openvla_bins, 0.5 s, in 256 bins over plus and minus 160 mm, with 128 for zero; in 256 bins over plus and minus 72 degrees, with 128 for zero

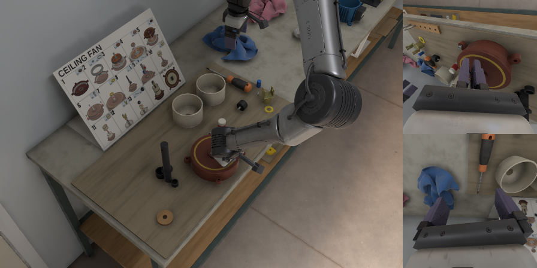R 121 -342 1465, 0 63 78, -42 71 -57, 94. L 93 58 1248, 19 20 96, -72 70 -1, 8. Base. Camera 1105, 0 -63 -78

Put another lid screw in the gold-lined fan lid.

128 128 128 128 128 128 255 100 176 103 138 117 186 0 128 128 128
